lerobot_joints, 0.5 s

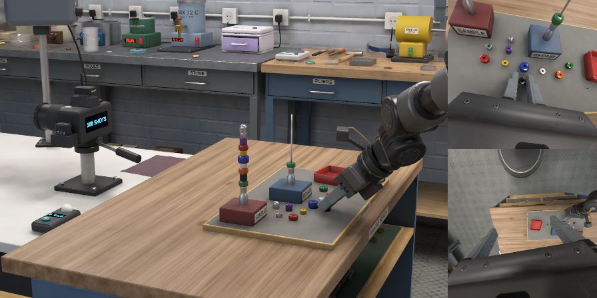R joints 161 1 -141 102 -26 60 -166, 450 -82 386, 0 0 -100, 0 100 0, 110. L joints 89 36 -116 103 -28 -36 -57, 647 183 30, 67 -23 -71, -32 -95 0, 18. Torso joints 755. Camera 486 1609 517, 25 -94 -25, -97 -25 -1
{"right_j1.pos": 160.7, "right_j2.pos": 0.7, "right_j3.pos": -141.1, "right_j4.pos": 102.2, "right_j5.pos": -26.0, "right_j6.pos": 60.4, "right_j7.pos": -165.8, "right_grip.pos": 100, "left_j1.pos": 89.2, "left_j2.pos": 36.0, "left_j3.pos": -115.8, "left_j4.pos": 103.2, "left_j5.pos": -27.7, "left_j6.pos": -36.4, "left_j7.pos": -57.3, "left_grip.pos": 16, "t1.pos": 754.8}

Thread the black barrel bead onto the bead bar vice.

{"right_j1.pos": 160.7, "right_j2.pos": 0.7, "right_j3.pos": -141.1, "right_j4.pos": 102.3, "right_j5.pos": -26.0, "right_j6.pos": 60.3, "right_j7.pos": -165.8, "right_grip.pos": 100, "left_j1.pos": 91.8, "left_j2.pos": 36.3, "left_j3.pos": -114.5, "left_j4.pos": 104.9, "left_j5.pos": -31.8, "left_j6.pos": -35.6, "left_j7.pos": -54.4, "left_grip.pos": 7, "t1.pos": 754.8}
